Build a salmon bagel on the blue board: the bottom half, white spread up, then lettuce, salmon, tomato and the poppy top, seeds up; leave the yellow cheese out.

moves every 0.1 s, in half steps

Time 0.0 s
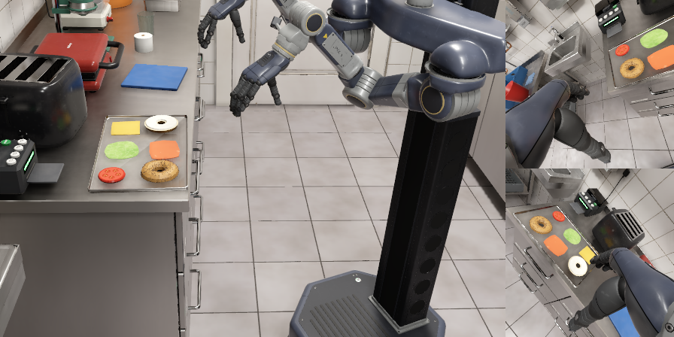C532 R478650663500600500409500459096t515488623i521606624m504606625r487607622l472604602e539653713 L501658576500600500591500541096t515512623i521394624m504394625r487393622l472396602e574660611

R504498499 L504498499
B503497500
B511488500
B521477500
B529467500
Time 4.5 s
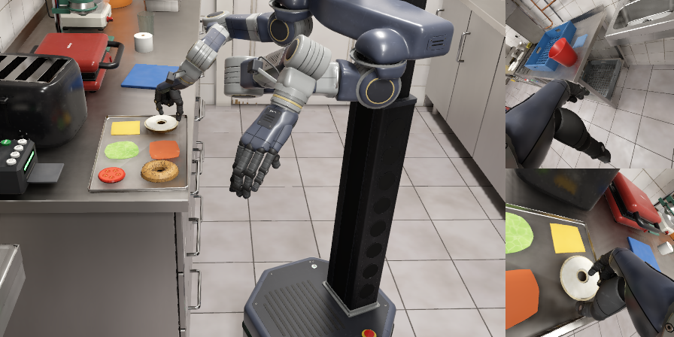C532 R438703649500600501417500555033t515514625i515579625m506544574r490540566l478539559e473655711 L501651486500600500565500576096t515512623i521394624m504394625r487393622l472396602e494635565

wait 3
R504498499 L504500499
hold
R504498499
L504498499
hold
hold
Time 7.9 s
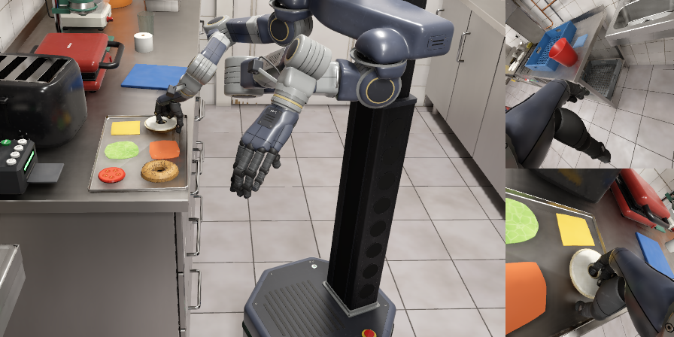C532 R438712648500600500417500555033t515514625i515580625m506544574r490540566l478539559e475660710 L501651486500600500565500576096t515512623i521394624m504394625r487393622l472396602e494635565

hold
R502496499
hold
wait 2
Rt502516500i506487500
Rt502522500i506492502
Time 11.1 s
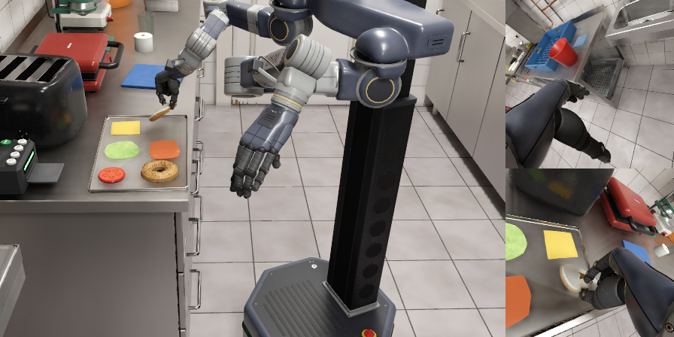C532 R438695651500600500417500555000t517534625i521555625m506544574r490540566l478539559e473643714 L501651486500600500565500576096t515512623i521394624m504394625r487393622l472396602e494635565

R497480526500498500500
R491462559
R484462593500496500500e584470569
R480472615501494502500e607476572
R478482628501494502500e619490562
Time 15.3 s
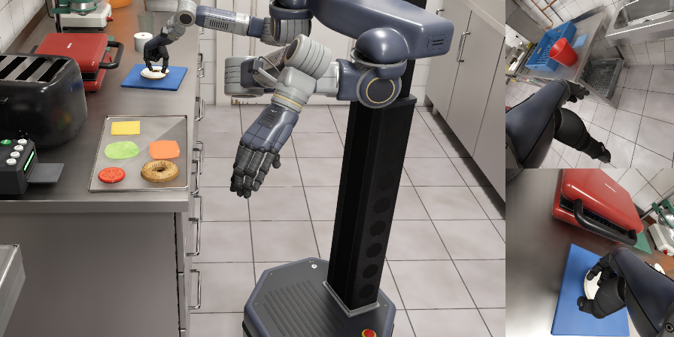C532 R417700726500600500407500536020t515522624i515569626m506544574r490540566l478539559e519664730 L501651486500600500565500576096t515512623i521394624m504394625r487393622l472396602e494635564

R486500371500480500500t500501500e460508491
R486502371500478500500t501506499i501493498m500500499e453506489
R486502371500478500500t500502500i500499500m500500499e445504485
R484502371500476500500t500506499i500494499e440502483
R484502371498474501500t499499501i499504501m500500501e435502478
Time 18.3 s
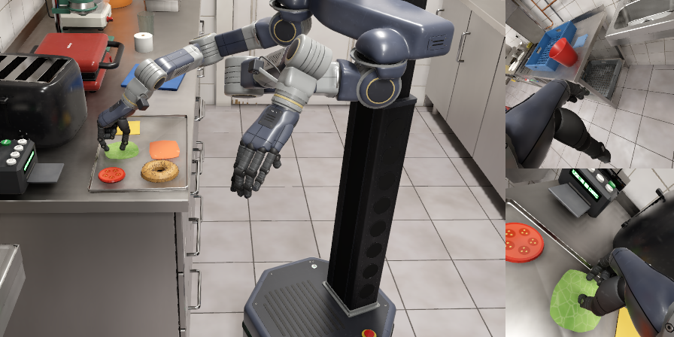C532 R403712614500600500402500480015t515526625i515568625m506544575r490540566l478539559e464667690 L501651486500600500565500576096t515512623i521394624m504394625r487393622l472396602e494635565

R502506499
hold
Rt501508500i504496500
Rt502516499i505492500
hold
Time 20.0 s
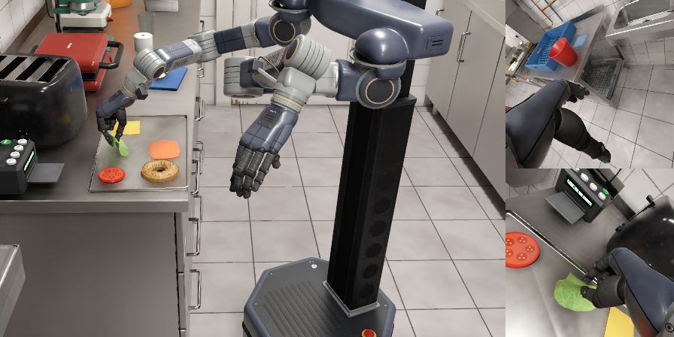C532 R403703615500600500402500480000t516539624i521555626m506544575r490540566l478539559e463663691 L501651486500600500565500576096t515512623i521394624m504394625r487393622l472396602e494635565

R505440515e493470511
R503464510
hold
hold
hold
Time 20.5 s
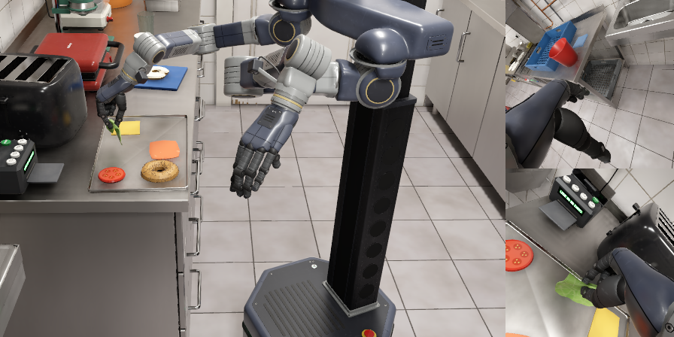C532 R403695617500600500402500480000t516539624i521555626m506544575r490540566l478539559e462659693 L501651486500600500565500576096t515512623i521394624m504394625r487393622l472396602e494635565

hold
R502498501
hold
hold
hold
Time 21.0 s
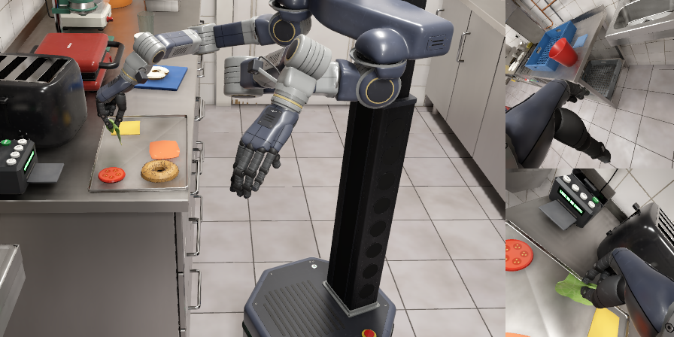C532 R403695617500600500402500480000t516539624i521555626m506544575r490540566l478539559e462659693 L501651486500600500565500576096t515512623i521394624m504394625r487393622l472396602e494635565

hold
hold
R506492534
R511482570500504500500
R514474600498510501500e543500566
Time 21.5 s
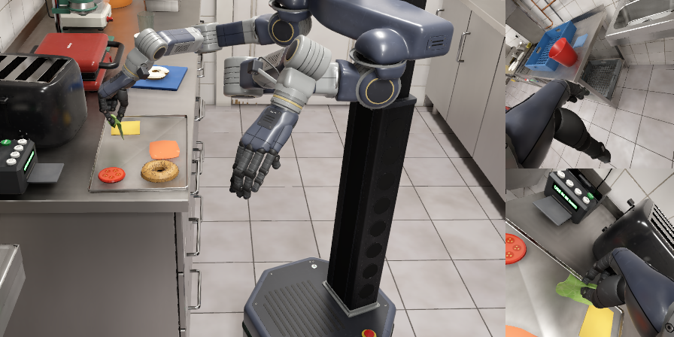C532 R404694624500600500402500482000t516539624i521555626m506544575r490540566l478539559e465659698 L501652485500600500565500576096t515512623i521394624m504394625r487393622l472396602e494635565

R515472619500514500500e554498576
R516474629500518500500e559498570
R517480631500522500500e566500566
R517486631500522500500e570502560
R517492631502524499500e569504550
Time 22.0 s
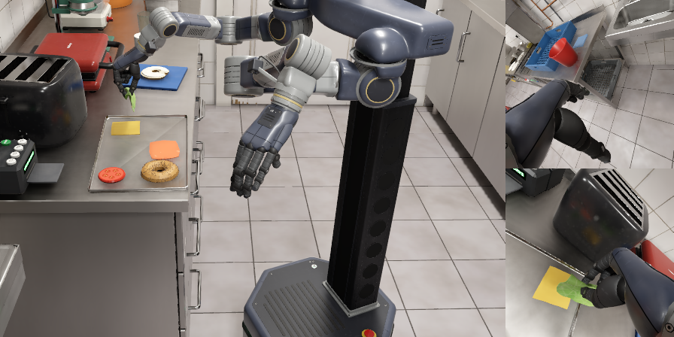C532 R408688659499600499400499499000t516539624i521555626m506544575r490540566l478539559e483659718 L501651486500600500565500576096t515512623i521394624m504394625r487393622l472396602e494635565

R519496630502526499500e569506542
R519498630500526500500e569506535
R517498631500524500500e566504530
R517498633502524499500e559502524
R517498633502524499500e554500519
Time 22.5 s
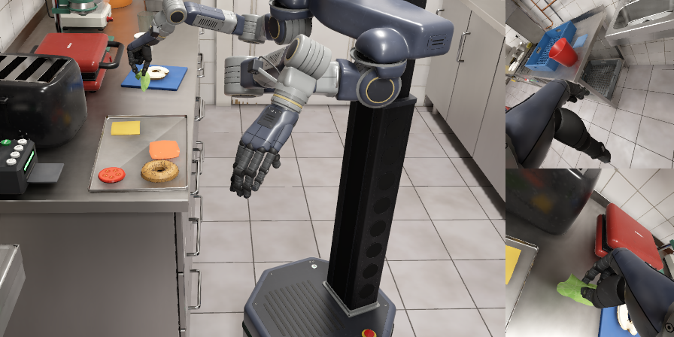C532 R412687696500600500403500523000t516539624i521555626m506544575r490540566l478539559e502661728 L501651486500600500565500576096t515512623i521394624m504394625r487393622l472396602e494635565

R517498631500522500500e551498516
R517498631500518500500e543496512
R517500631502516499500e536496510
R517504631502512501500e531496507
R515512625501508502500e525498505
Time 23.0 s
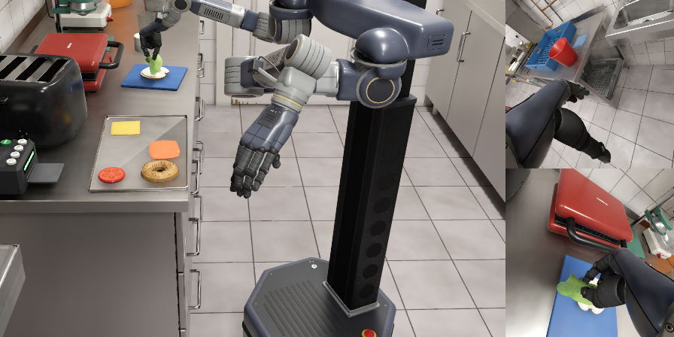C532 R415688732500600500408500539000t516539624i521555626m506544575r490540566l478539559e514660731 L501651486500600500565500576096t515512623i521394624m504394625r487393622l472396602e494635564

R508528594
R495544560
R481546533
R472540519
R476538509
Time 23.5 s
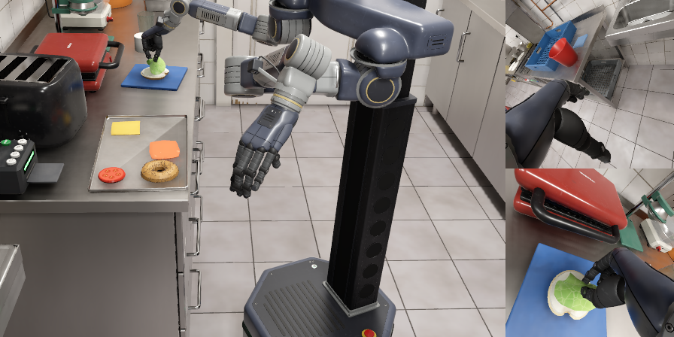C532 R413698748500600499408500540000t516539624i521555626m506544575r490540566l478539559e513663730 L501651486500600500565500576096t515512623i521394624m504394625r487393622l472396602e494635564

R485536505
R494520502
R500506500
R502498499
hold
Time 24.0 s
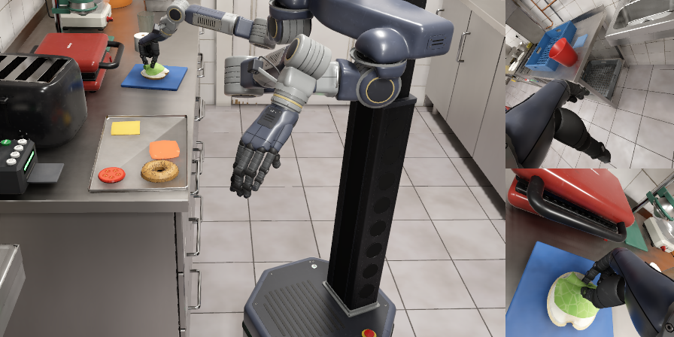C532 R409704750500600500408500540000t516539624i521555626m506544575r490540566l478539559e511665729 L501651486500600500565500576096t515512623i521394624m504394625r487393622l472396602e494635564

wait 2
Rt500492500i500508500
Rt498479500
Rt498479500i500508500
Ri500508500
Ri500509500
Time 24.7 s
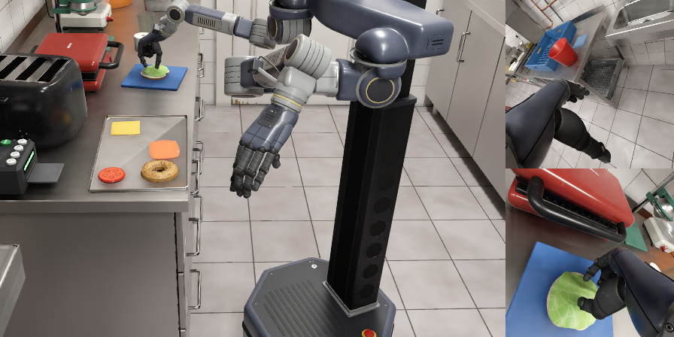C532 R409704750499600500408500540020t514519624i521564625m506544575r490540566l478539559e511665729 L501651486500600500565500576096t515512623i521394624m504394625r487393622l472396602e494635564

Ri500510500
Ri500509500
hold
hold
hold
hold
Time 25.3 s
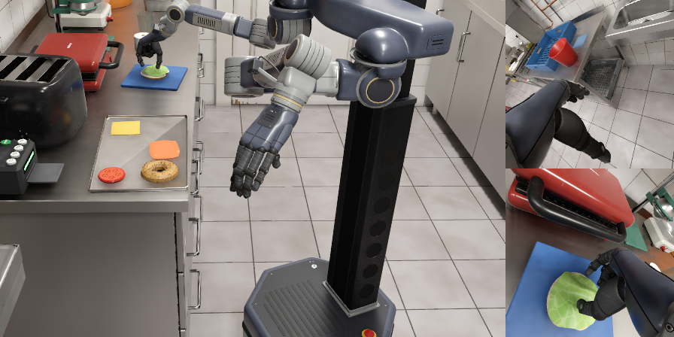C532 R409704750499600500408500540028t514517624i521576625m506544575r490540566l478539559e511665729 L501651486500600500565500576096t515512623i521394624m504394625r487393622l472396602e494635564

R503470491t501505500i495499500e500484506
R506446473i494491500e501476510
R515458433500496500500t501505500i495490500e510492505
R523484391500492500500t500504500i498496500e516512499
R526496373500488500500i500497500e515518495
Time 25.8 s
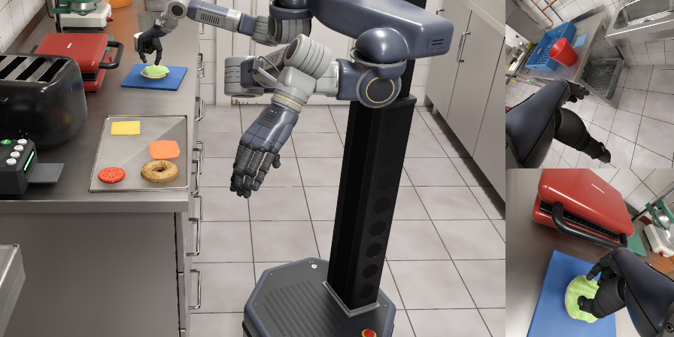C532 R412697736499600500407499537018t515523624i515568626m506543574r490540566l478539559e513664730 L501651486500600500565500576096t515512623i521394624m504394625r487393622l472396602e494635564

R525498369499484498500t500503500e504518493
R525500369499482498500t500503500e498516492
R525500369500478500500t500504500i500494499m500500499e491514492
R526500371499476498500t501513497i502485496m500500497r500500498l501500498e483512491
R526500371499476498500t500502500i500497499m500500499r500500501l501500500e474510489
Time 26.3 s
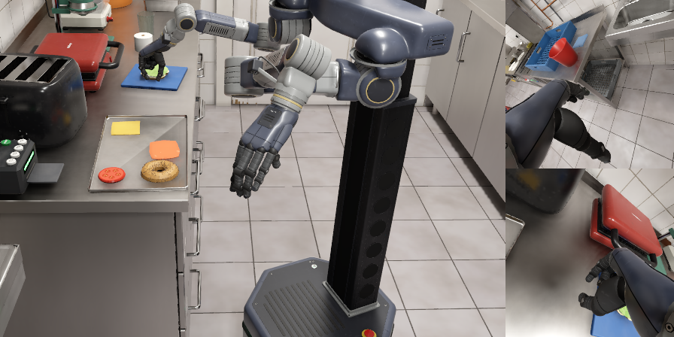C532 R419697700500600501402500520008t515529624i516561624m506543573r490540565l479539559e513668728 L501651486500600500565500576096t515512623i521394624m504394625r487393622l472396602e494635565

R525498369500474500500t500498501i499505501m500500501r500500501e465508488
R525498369498474501500e456506486
R524498372498474499500e447504483
R524500372499474498500t500499500e436502475
R526502371500476500500e431504466
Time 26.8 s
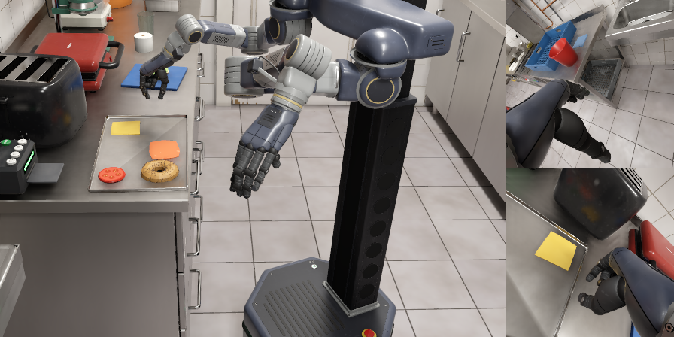C532 R425697665500600500400500496012t515528625i515566625m506544574r490540566l479539559e500670723 L501651486500600500565500576096t515512623i521394624m504394625r487393622l472396602e494635565

R526506371500480500500e425506458
R526512371500482500500e422508450
R524514373500484500500e421506438
R524516380500490500500e424508429
R521518391500494500500e432508427
